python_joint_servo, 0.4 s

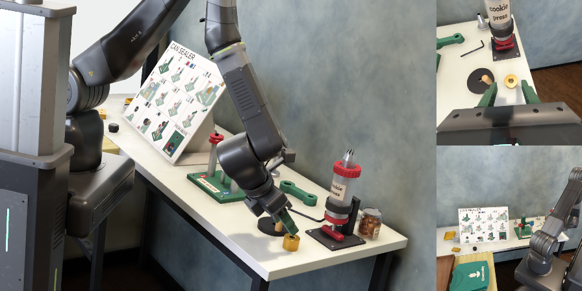R joints 103 50 94 78 33 60, 47 -517 64, 43 -51 -75, -77 -64 0, 52. Torso joints 494. Base. Camera -1194 -546 642, 93 15 -33, 21 -97 14
arm.servo_j([1.800, 0.869, 1.644, 1.360, 0.576, 1.039])
arm.gripper.move(0.052)
torso.move(0.494)
base.move(0.000, 0.000, 0.000)

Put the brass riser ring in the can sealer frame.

arm.servo_j([1.815, 0.877, 1.655, 1.436, 0.567, 0.981])
